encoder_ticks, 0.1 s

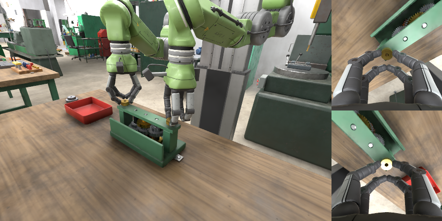R joints -11 0 39 79 107 163 159, 496 -117 964, 0 0 -100, 76 -65 0, 22, tips 19 -19 146, 18 19 146, -18 5 142, -18 -6 142. L joints -13 -17 86 32 136 126 -161, 497 101 964, 0 0 -100, -63 -77 0, 22, tips 19 19 147, 18 -19 146, -18 -6 142, -18 6 142. Torso joints 796. Base. Camera 832 311 1176, -72 -54 -44, -61 79 3
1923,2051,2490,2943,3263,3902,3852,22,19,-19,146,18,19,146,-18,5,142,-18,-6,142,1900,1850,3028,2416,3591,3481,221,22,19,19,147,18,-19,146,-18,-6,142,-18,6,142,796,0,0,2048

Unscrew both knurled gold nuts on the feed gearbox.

1929,2043,2532,2893,3311,3849,3621,7,19,-6,142,18,0,139,-18,0,140,-18,-2,140,1890,1853,2992,2469,3570,3514,482,7,19,-1,138,18,10,133,-18,7,136,-18,-7,136,796,0,0,2048
